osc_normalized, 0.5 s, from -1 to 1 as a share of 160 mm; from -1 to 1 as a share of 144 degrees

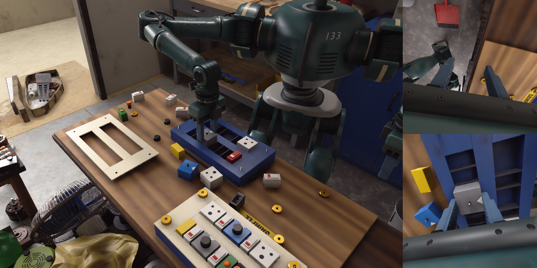R 367 -224 81, 0 0 -100, -92 38 0, 44. L 377 272 138, 0 1 -100, 93 -37 0, 56. Base. Camera 1072 78 672, -72 -33 -61, -41 91 0

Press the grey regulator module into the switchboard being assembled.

[-0.005, 0.000, -0.125, 0.000, 0.000, 0.000, 0.38, 0.000, 0.000, 0.000, 0.000, 0.000, 0.000, -0.01, 0.000, 0.000, 0.000]
